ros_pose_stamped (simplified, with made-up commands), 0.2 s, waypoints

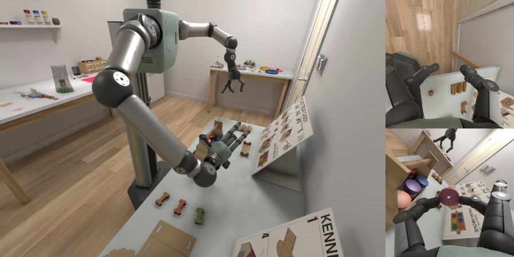R 461 -347 156, 29 96 -5, 59 -14 80, 34, tips 0 -28 129, 23 90 140, 0 23 131, -23 92 138. L 521 281 173, 34 4 -94, 90 -31 31, 42, tips 0 30 145, 23 -102 129, 0 -29 146, -23 -101 131. Base. Camera 421 -958 566, -15 85 -51, 98 18 2
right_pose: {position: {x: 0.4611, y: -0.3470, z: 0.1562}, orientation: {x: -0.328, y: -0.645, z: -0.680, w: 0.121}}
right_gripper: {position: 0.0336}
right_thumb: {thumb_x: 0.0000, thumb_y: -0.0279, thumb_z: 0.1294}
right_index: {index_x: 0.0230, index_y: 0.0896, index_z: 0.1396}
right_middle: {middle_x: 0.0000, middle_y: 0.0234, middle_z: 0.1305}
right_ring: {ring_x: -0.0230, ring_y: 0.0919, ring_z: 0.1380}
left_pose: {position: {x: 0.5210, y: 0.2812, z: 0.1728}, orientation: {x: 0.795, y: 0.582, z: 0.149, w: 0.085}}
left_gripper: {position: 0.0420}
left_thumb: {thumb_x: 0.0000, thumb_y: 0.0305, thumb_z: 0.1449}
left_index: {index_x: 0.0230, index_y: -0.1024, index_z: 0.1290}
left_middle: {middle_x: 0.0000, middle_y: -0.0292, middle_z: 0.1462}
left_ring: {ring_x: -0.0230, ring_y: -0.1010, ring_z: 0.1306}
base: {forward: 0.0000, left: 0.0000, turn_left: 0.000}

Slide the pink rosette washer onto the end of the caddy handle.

right_pose: {position: {x: 0.4201, y: -0.3848, z: 0.1524}, orientation: {x: -0.367, y: -0.610, z: -0.678, w: 0.181}}
right_gripper: {position: 0.0190}
right_thumb: {thumb_x: 0.0000, thumb_y: -0.0247, thumb_z: 0.1280}
right_index: {index_x: 0.0230, index_y: 0.0921, index_z: 0.1378}
right_middle: {middle_x: 0.0000, middle_y: 0.0185, middle_z: 0.1290}
right_ring: {ring_x: -0.0230, ring_y: 0.0926, ring_z: 0.1375}
left_pose: {position: {x: 0.5211, y: 0.2813, z: 0.1727}, orientation: {x: 0.796, y: 0.581, z: 0.148, w: 0.085}}
left_gripper: {position: 0.0422}
left_thumb: {thumb_x: 0.0000, thumb_y: 0.0304, thumb_z: 0.1450}
left_index: {index_x: 0.0230, index_y: -0.1020, index_z: 0.1293}
left_middle: {middle_x: 0.0000, middle_y: -0.0297, middle_z: 0.1461}
left_ring: {ring_x: -0.0230, ring_y: -0.1035, ring_z: 0.1282}
base: {forward: 0.0000, left: 0.0001, turn_left: 0.000}
